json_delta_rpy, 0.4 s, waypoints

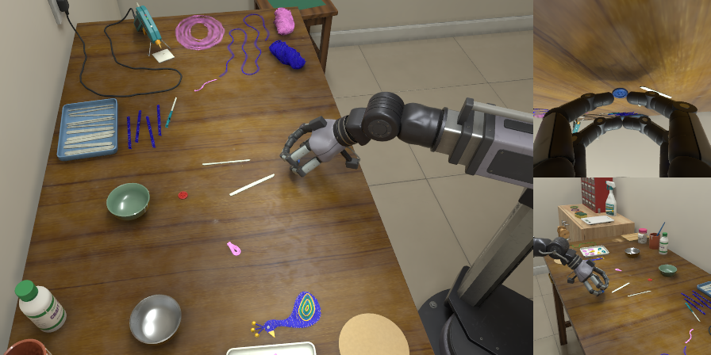R 239 -656 791, 20 -69 -69, 96 27 0, 15, tips 18 -17 131, 18 14 131, -18 8 129, -18 -8 129. Camera 822 -301 1521, -52 -37 -77, -59 81 1

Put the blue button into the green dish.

{"arm": {"position": {"x": 128.1, "y": -91.2, "z": 2.8}, "rotation": {"roll": -1.0, "pitch": -0.3, "yaw": 7.2}, "grip": 0.00, "thumb": {"thumb_x": 0.0, "thumb_y": 3.8, "thumb_z": -1.8}, "index": {"index_x": 0.0, "index_y": -5.9, "index_z": -2.7}, "middle": {"middle_x": 0.0, "middle_y": -0.4, "middle_z": -0.1}, "ring": {"ring_x": 0.0, "ring_y": 0.5, "ring_z": -0.1}}}
